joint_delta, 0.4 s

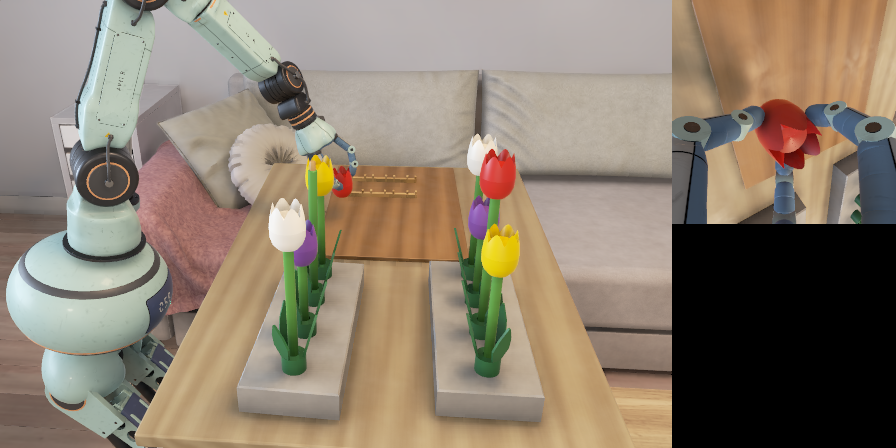R joints -31 4 124 -48 23 105, 424 191 113, 49 3 -87, 73 -57 39, 42, tips 0 -27 145, 25 14 145, -27 16 146. Torso joints 240. Base. Camera 533 -1145 665, -8 89 -45, 100 8 -1

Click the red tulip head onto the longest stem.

R503480491547518447485t500531482i462478474m540476472 B500500500
